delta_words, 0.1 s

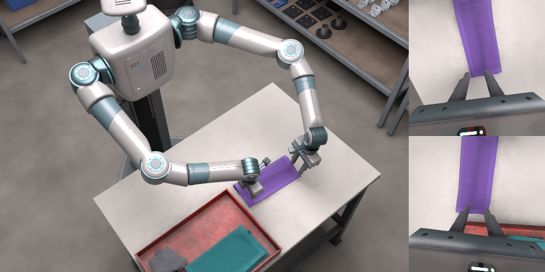R 96 1618 843, 4 98 17, 49 13 -86, 45. L 300 1618 948, -16 98 6, -46 -13 88, 45. Base. Camera 1690, -5 82 57, 100 6 0

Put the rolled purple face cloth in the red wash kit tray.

R left 6 up 12 away 44 tipnear 7 cw 1 tipright 2 open 5 L left 36 up 12 away 31 tipnear 6 ccw 1 tipright 5 open 5 B500500500
